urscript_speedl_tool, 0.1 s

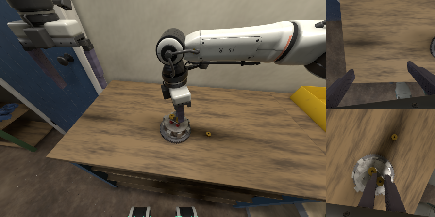R 68 333 278, 19 98 3, 15 0 -99, 18. L -270 203 312, 0 100 0, 100 0 0, 128. Base. Head 0 46. Camera 455, 0 72 70, 100 0 0

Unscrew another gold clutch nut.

speedl(in_tool([0.000, -0.016, -0.001, 0.46, -0.03, -2.19]), a=5) # right
rq_move(255) # right
speedl(in_tool([0.000, 0.000, 0.000, 0.00, 0.00, 0.00]), a=5) # left
rq_move(0) # left
set_base([0.000, 0.000, 0.00])
set_head([0.00, 0.00])
